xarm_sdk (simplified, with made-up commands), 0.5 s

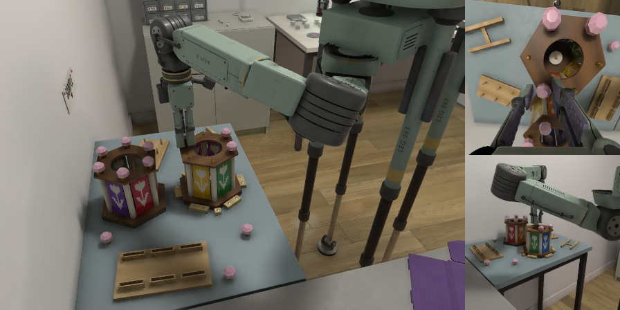R 581 -205 159, 0 0 -100, 37 93 0, 33. Base. Camera 958 420 617, -53 -61 -59, -76 66 -1
arm.set_servo_cartesian([581.2, -204.8, 158.7, -179.9, 0.0, 158.2])
arm.set_gripper_position(236)
base.move(0.0, 0.0, 0.0)

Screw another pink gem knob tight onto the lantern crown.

arm.set_servo_cartesian([581.5, -204.7, 158.8, -179.9, -0.1, 226.7])
arm.set_gripper_position(216)
base.move(-0.1, 0.0, 0.0)
